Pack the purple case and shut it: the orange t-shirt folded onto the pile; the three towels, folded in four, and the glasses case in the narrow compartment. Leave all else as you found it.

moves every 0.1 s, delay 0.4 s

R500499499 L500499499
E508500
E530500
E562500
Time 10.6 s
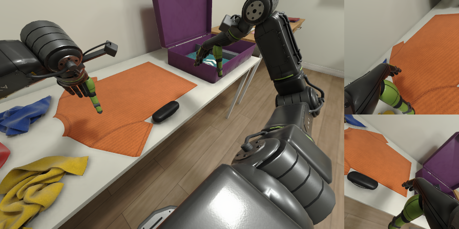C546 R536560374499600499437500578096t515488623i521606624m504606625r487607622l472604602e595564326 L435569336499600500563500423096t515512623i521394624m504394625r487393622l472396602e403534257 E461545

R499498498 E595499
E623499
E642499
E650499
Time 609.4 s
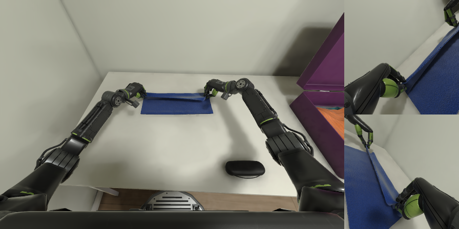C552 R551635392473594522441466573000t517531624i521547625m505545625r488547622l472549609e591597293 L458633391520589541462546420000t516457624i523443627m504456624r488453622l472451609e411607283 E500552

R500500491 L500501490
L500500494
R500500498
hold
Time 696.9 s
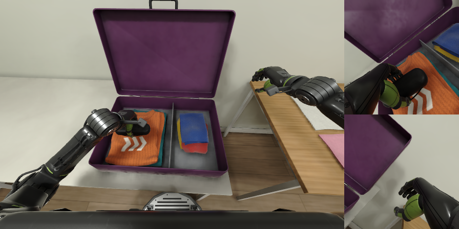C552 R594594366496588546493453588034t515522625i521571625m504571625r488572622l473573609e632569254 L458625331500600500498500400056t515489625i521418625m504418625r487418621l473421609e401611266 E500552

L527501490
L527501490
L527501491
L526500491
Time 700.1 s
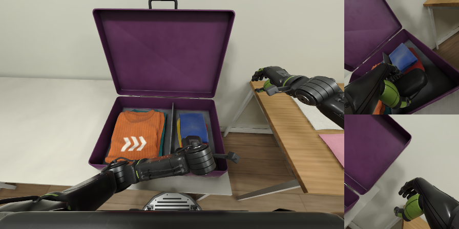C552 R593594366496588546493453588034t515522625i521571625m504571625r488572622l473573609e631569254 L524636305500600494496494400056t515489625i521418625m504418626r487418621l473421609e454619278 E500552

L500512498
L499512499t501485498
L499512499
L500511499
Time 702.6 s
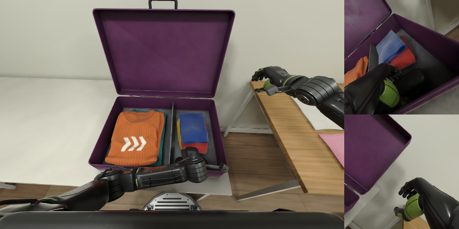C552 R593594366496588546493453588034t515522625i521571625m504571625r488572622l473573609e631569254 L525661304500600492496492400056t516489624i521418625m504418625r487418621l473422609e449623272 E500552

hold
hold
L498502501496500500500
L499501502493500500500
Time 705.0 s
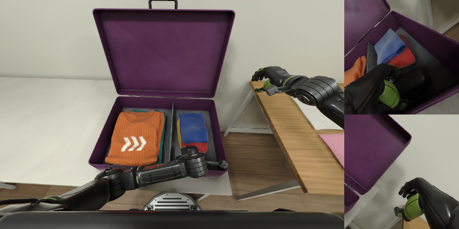C552 R593594366496588546493453588034t515522625i521571625m504571625r488572622l473573609e631569254 L525661305500599488496488401069t515495624i521412626m504411625r487411621l472410609e449623273 E500552

L499485500501500500500
L499485500
L500484499501500500500e504496507
L500483498502500500500
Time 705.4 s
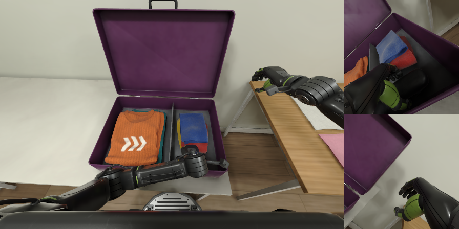C552 R593594366496588546493453588034t515522625i521571625m504571625r488572622l473573609e631569254 L525658305500599489496489401069t515495624i521412626m504411625r487411621l472410609e449623273 E500552

L499484499502500500500
L499484499503500500500
L499484499503500500500
L499484499503500500500
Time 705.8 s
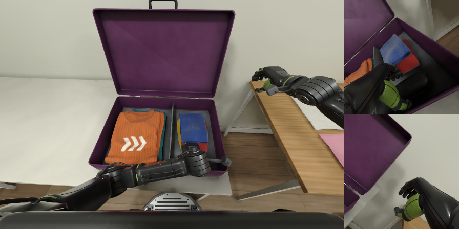C552 R593594366496588546493453588034t515522625i521571625m504571625r488572622l473573609e631569254 L525651305500599490496490401068t515495624i521412626m504411625r487411621l472410609e450622275 E500552

L499484500504500500500
L499484500504500500500
L498484500504500500500
L498484500505500499500
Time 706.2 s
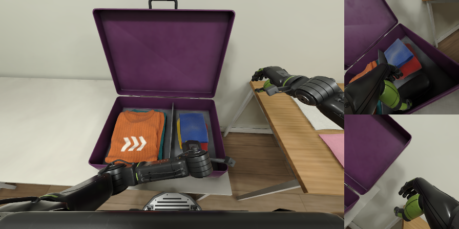C552 R593594366496588546493453588034t515522625i521571625m504571625r488572622l473573609e631569254 L525645305500600494496494400068t515495624i521412626m504411625r487411621l472410609e452621277 E500552

L497484501505500499500
L496485502505500500500
L496486503505500500500
L497488503505500500500e500495508
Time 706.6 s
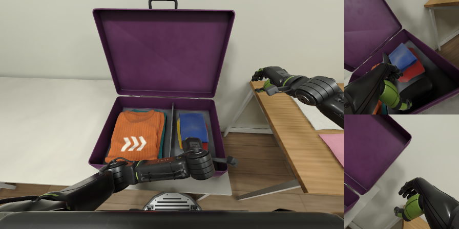C552 R593594366496588546493453588034t515522625i521571625m504571625r488572622l473573609e631569254 L525639306500600499496499400068t515495624i521412626m504411625r487411621l472410609e453620278 E500552

L497490502
L497493502502500500500
L498496500
hold
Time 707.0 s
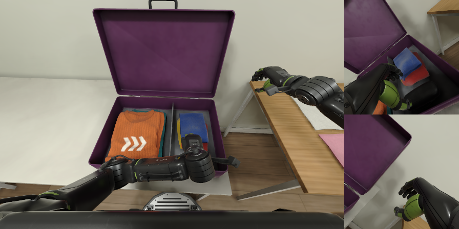C552 R593594366496588546493453588034t515522625i521571625m504571625r488572622l473573609e631569254 L524632307501600507496507400068t515495624i521412626m504411625r487411621l472410609e453619280 E500552

L499499499
hold
L498498500501500500500t500494500i500505500m500506500r500506500l500505500
L496494504502500500500t500488500i500511500m500512500r500512500l500511500
L493489509503500500500t500494500i500506500m500507500r500507500l500507500
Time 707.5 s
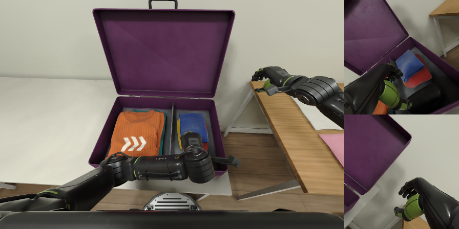C552 R593594366496588546493453588034t515522625i521571625m504571625r488572622l473573609e631569254 L523630308500599510496510401068t515495624i521412626m504411625r487411621l472410609e453617282 E500552

L489484516505500500500t500490500i500504500r500505500l500504500
L486480520507500499500t500498500i500503500m500503500r500503500l500502500
L485477523509500499500t500497500
L484475525509500500500t501488498i500509499m500505499r500501500
L485473525509500500500t500499500i500501500m499500500e487485517
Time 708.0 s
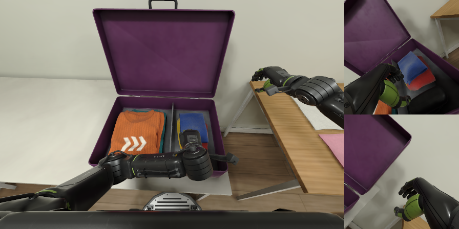C552 R593594366496588546493453588034t515522625i521571625m504571625r488572622l473573609e631569254 L521627311500599514496514401051t515486625i521420626m504421625r487421621l473419609e452616284 E500552

L485473526509500500500m500500501e486484517
L485473526508500499500m500499500e487485515
L485473525507500499500t500503500
L486472525507500500500
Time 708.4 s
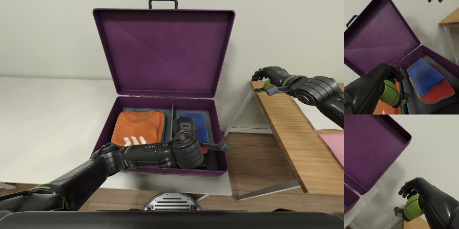C552 R593594366496588546493453588034t515522625i521571625m504571625r488572622l473573609e632569254 L515617322501597526496526403037t516477624i521427625m504424625r487423621l473421609e446613289 E500552

L487471525507500500500t500501500
L487471526508500499500
L488472525508500499500
L488472525507500500500e489483511
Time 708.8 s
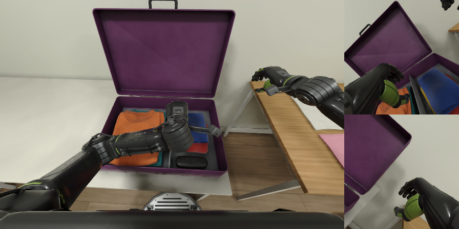C552 R593594366496589546493453588034t515522625i521571625m504571625r488572622l473573609e632569254 L509605334502593536496537407044t515482624i521424626m504424625r487423621l473421609e440606295 E500552

L488472525507500500500e489482511
L488471526507500499500
L488472525507500499500
L488471525508500500500
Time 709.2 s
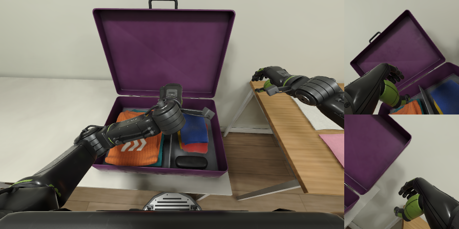C552 R593594366496588546493453588034t515522625i521571625m504571625r488572622l473573609e632569254 L504593345502589546496546411044t515483624i521424626m504424625r487423621l473421609e436600300 E500552

L489471525508500500500
L490471526507500499500
L490472526506500499500
L490471526506500499500e494483507
